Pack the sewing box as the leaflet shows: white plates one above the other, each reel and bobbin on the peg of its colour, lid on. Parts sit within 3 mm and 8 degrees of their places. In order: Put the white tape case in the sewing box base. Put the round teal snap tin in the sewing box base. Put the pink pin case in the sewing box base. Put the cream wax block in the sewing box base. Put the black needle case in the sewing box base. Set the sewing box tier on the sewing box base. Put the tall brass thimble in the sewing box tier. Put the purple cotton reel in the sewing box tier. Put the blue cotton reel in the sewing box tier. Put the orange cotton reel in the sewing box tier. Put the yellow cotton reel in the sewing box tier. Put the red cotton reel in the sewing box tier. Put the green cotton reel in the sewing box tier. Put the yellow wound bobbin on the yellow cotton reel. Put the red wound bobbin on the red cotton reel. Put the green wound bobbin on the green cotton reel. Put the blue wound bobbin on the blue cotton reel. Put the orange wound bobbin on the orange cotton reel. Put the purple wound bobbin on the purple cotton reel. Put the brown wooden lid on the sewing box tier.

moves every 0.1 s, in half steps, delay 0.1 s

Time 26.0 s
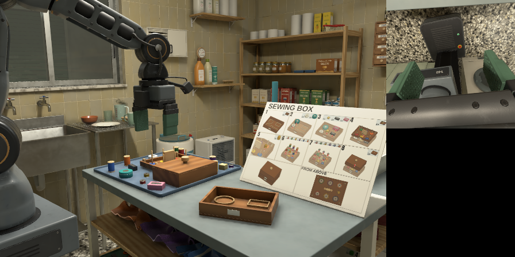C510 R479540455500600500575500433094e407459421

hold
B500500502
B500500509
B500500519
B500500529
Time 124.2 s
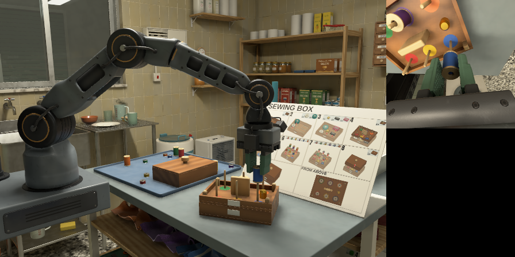C510 R543568457501600500581500441025e464490469

R500524500
R500534500
R500540500
R500540500
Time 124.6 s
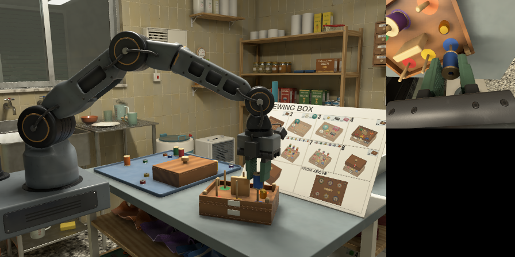C510 R543574457500600500581500441025e466492468

R500534500
R500526500
R500518500
R500512502
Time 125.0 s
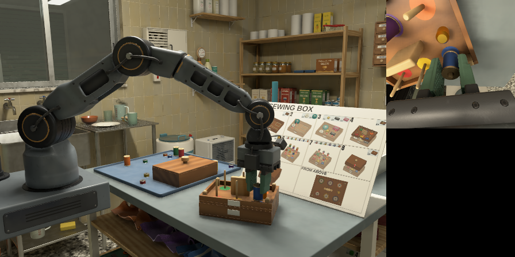C510 R543581457500600500581500441025e467495468

hold
R500502500
hold
hold
R500500500500500500507
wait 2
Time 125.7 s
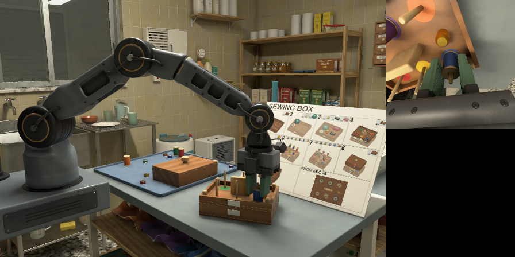C510 R543582457501600500581500441025e467495468

hold
hold
hold
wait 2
R500478500
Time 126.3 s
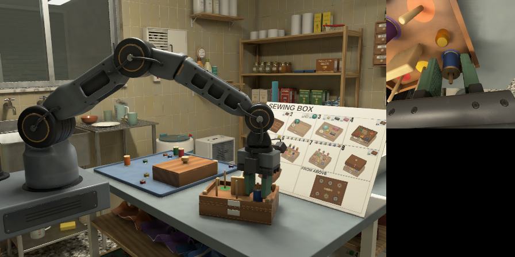C510 R543582457501600500581500441032e467495468

R497452503
R485430517
R469426535500500500510
R451442558
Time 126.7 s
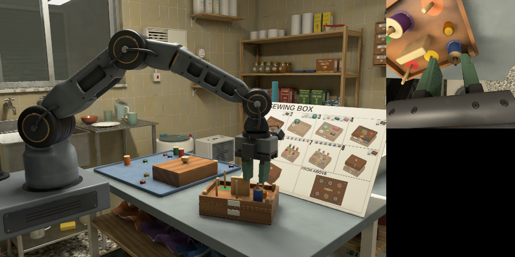C510 R540569460501600500581499441032e462487470

R436464575
R430480583
R426488585500498502500
R426496585
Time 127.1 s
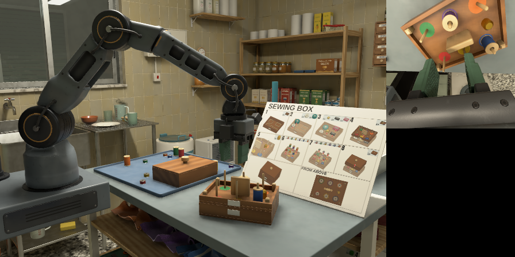C510 R525564477501600500581499442042e450475478

R428500585
R428500585
R426500585
R428502585
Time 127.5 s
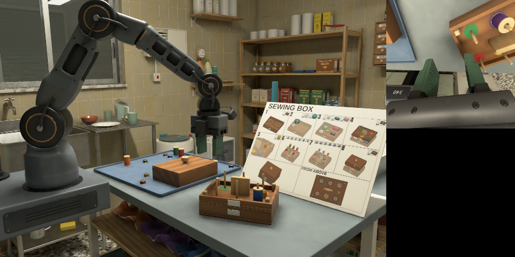C510 R510564495501600500581499442042e439468484

R428502585
R428500585
R428500585500498500500
R428500585
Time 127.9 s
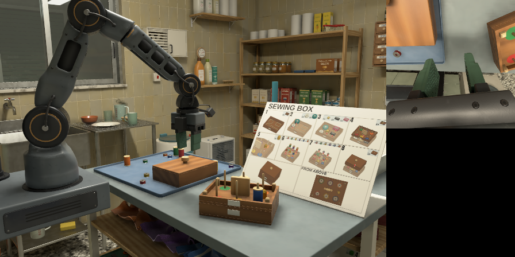C510 R494564513501600500582499442042e429465489

R428500585
R428500585
R428502585
R429500587
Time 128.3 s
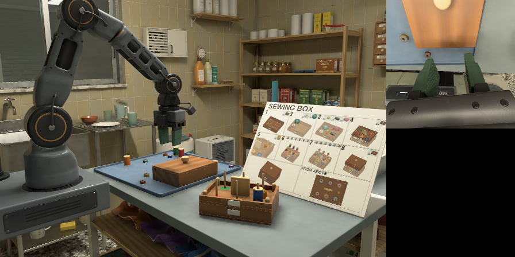C510 R479564531501600500582499442042e423463492

R429500587
R429500587
R429500587
R429500587500498502500
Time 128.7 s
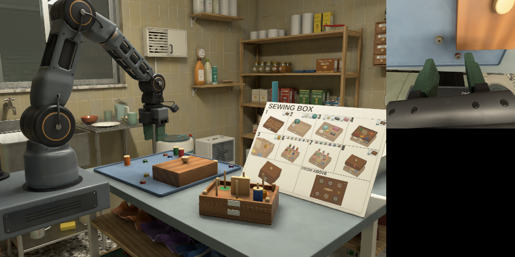C510 R463564549501600500582499442042e419463497

R427502587
R429506587
R429512587
R430522585
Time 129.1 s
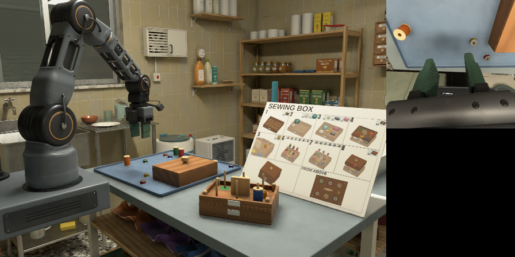C510 R448565567500600499582499443042e416466506

R432534582
R440554572
R451570559502498500500
R470572539
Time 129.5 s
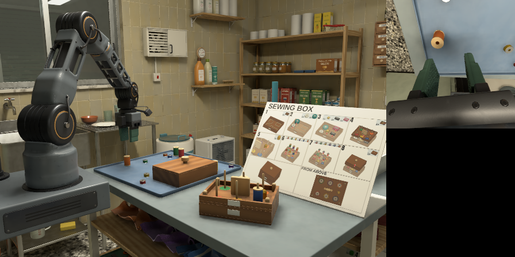C510 R435575582500600499582499443042e415472519

R486562519
R497536507
hold
hold
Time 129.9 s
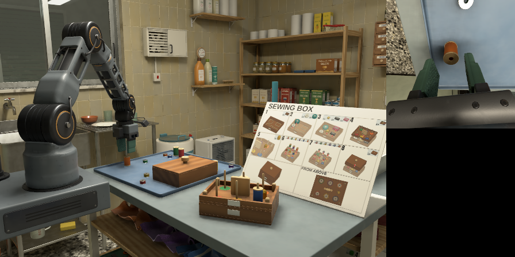C510 R433583585501600500583500444042e416476525

hold
R500514500
R500526498
R500526498
R500520500
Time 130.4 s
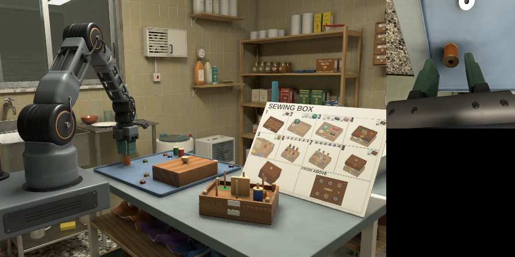C510 R433587585500600500583500444042e416477527

R500522500
R500522500
R500514500
hold
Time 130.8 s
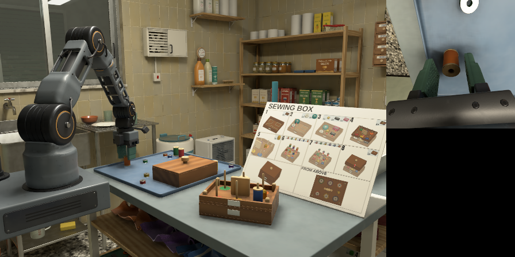C510 R433591585500600500583500444042e417479529

hold
R500500500500500502480
hold
R502500500500500500500
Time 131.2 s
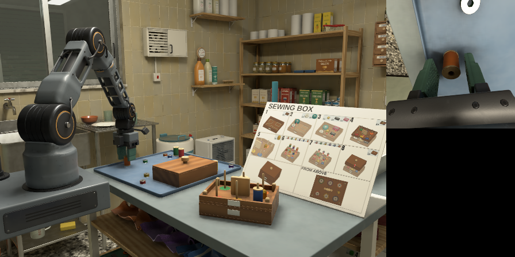C510 R433592585500600500583500444042e417480529

hold
hold
hold
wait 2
R500476500
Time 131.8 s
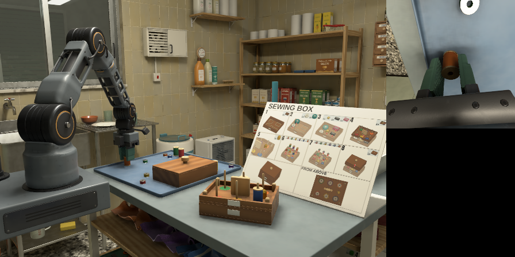C510 R433592585500600500583500444026e417480529

R502450498
R510424488
R522410479
R539414463
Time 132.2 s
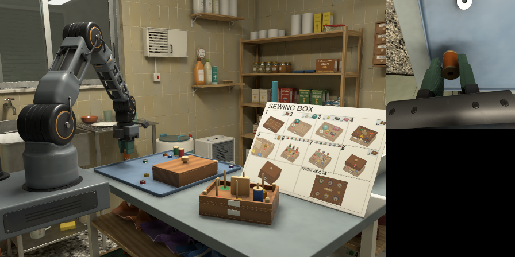C510 R434579583500600501583500444026e416472520

R554426447
R568446436498502500500
R575464429
R580480426
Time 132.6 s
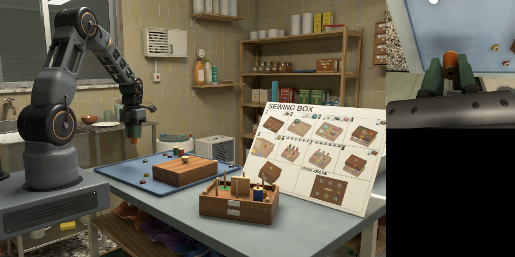C510 R447565572500600500582501443026e417466507

R582490423
R582498423
R582500423
R582500423500502498500
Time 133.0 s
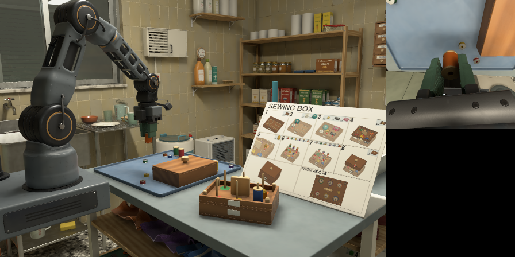C510 R464563556499600500582501443026e421465500

R582502423
R582502423
R582502425
R582502425
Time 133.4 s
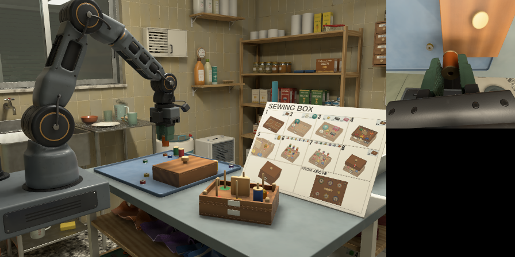C510 R481563539500600501582500442026e427465496

R584502423
R584502423
R584500423
R584502423
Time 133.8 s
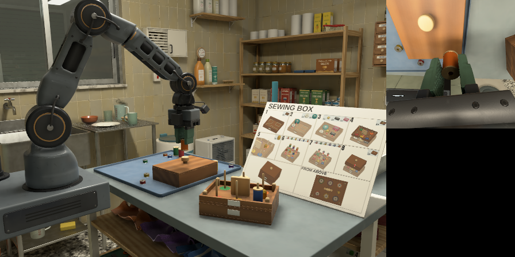C510 R499563523500600500582500442026e435468492

R582502423500502500500
R582502423
R584502423
R582502425
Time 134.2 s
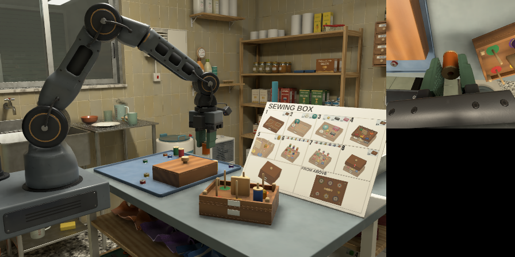C510 R516563507500600501581501442026e446473488

R582502425
R582502423
R584502423500502498500
R582502425
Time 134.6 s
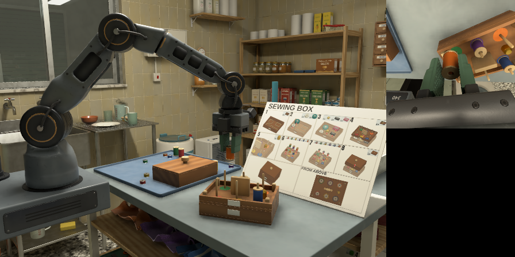C510 R534563490500600501581501442026e457482482

R577504428
R561514442
R543520460
R522516481
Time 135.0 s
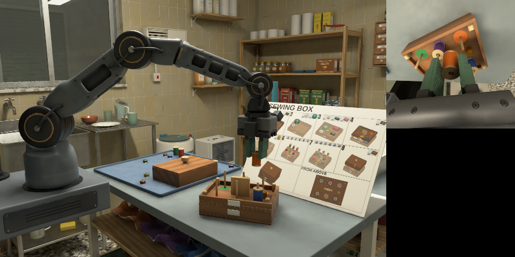C510 R548565477500600501581500441026e467493477

hold
hold
hold
R500500500
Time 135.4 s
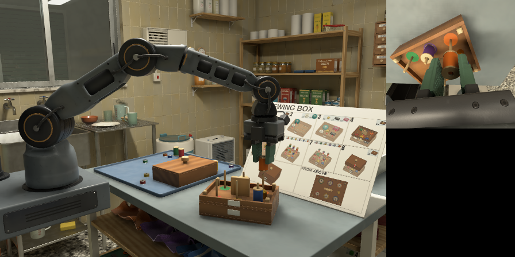C510 R550566475501600500581500441026e468494477

hold
R500502500
R500504500498500500500
R500508500
R500510502
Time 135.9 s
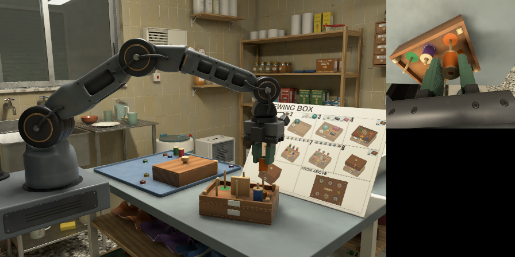C510 R550567475501600500581499441026e468495477

R500514500
R500514500
R500520500
R500528500
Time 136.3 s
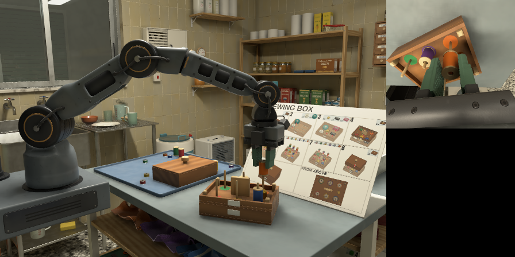C510 R550570475500600500581499441026e469496477

R500538500
R500540500
R500538500
R498532500
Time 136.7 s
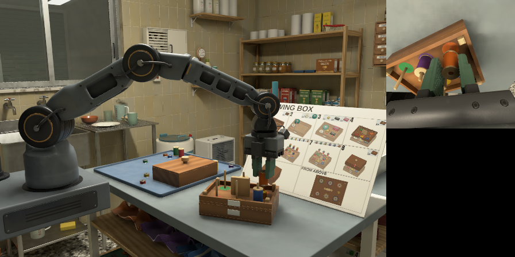C510 R550579475500600500581499441026e471499477

R500522500
R500514500
R500508500
hold
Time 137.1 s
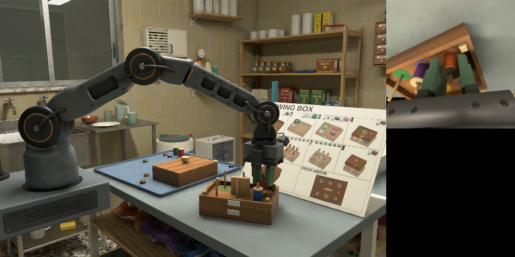C510 R550582475500600500581499441026e471500477

hold
R500500500500500500510
R500500500500500500507
hold
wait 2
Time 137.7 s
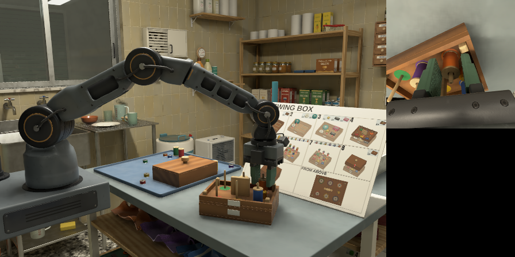C510 R550582475501600500581499441032e471500477

hold
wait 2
R500480500
R498456502
R495434515
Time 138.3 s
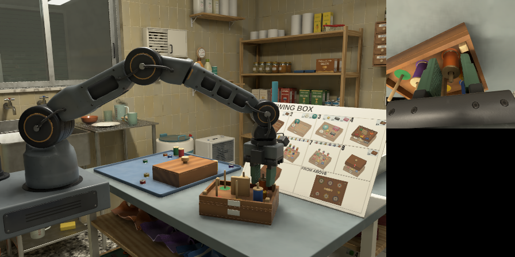C510 R550579475501600500581499441033e470498477

R489428535498500502510
R479440564
R471460584
R469478595498498502500
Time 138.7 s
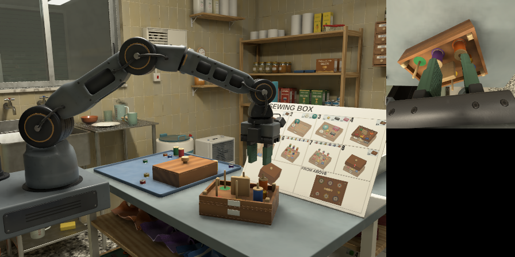C510 R547566485500600499581500441039e465491482

R470488597
R468496599498498502500
R468498597
R468498597498500502500
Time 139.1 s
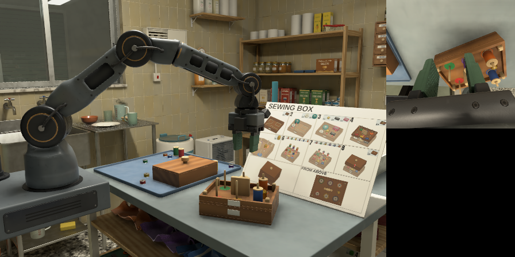C510 R540564506499600497582500442043e461487492

R466500599497500503500
R468500599
R468502599498498502500
R468506597
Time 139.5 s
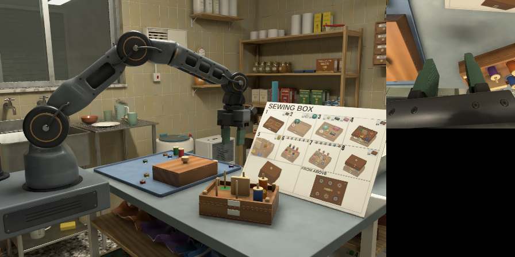C510 R533564527497600495582499442043e459488501

R468514597
R469522595498500500500
R470534590
R474554579498498502500
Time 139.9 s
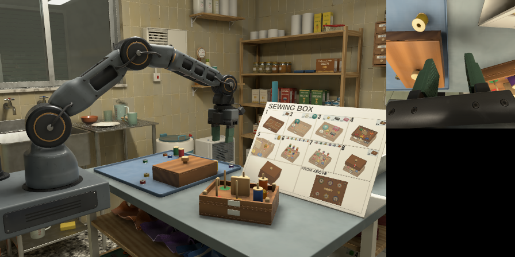C510 R526567548497600494582499443043e458493511

R478566562
R488566537
R496554517500500500500
R499530504
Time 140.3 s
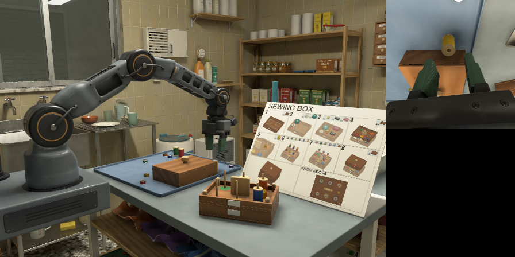C510 R522581559495600493582500443043e459501518

hold
R500500500
hold
R500502500
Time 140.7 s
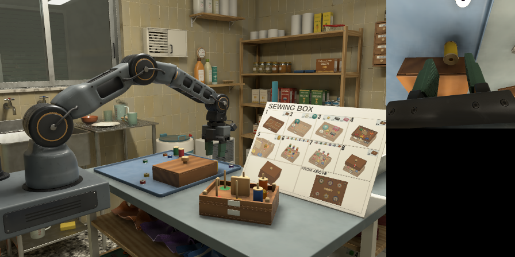C510 R522583560495600493582500443043e460502518

R500512500
R500526500
R500534500
R500534500
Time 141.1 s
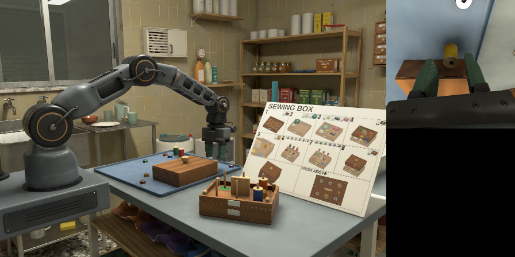C510 R522587560495600493582500443043e461504519

R500532500
R500528500
R500516500
hold
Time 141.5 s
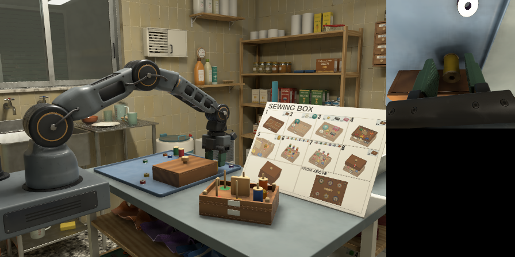C510 R522593560495600493582500443043e462507519

hold
R500500500500500500480
hold
hold
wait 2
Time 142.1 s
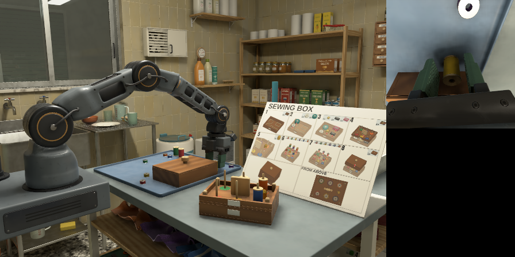C510 R522593560495600493582500443032e462507519

hold
hold
hold
R500500500500500500496
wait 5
R500476500
R500450498
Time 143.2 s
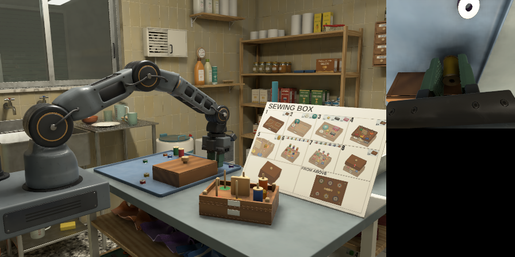C510 R522593560495600493582500443026e461506519

R501424494500498500500
R503410483500496500500
R505412456500494500500
R505424429498494502500
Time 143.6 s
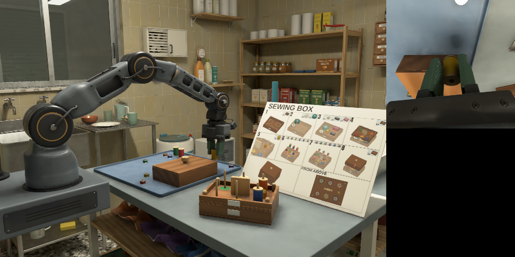C510 R522576557496600493584500445026e458495514

R507446410498494502500
R509466400500492500500
R510480392500492500500
R509488390498494500500
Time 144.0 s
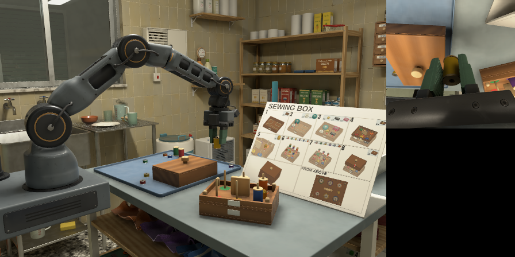C510 R524566537496600493586500450026e455485503

R510496392498494500500
R510498392500494500500
R510500392500494500500
R510500392500494500500
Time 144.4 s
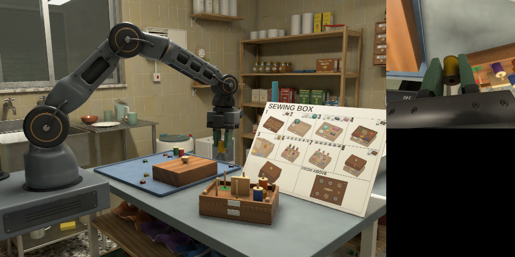C510 R526565514496600493589500454026e454480493

R510500392498492500500
R510498392498492500500
R510500392500494500500
R510502392500494500500
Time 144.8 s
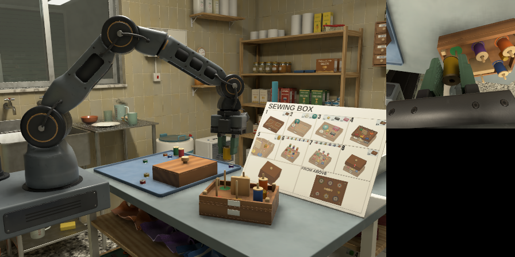C510 R528565490496600493591500459026e454479483

R510500392498494500500
R508502396498494500500
R505512419500494500500
R505520446
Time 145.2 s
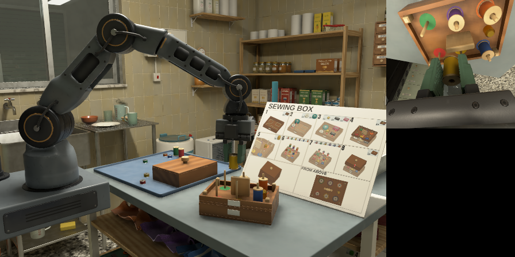C510 R530566468497600492593500463026e455480475

R504514472
hold
hold
R498500500
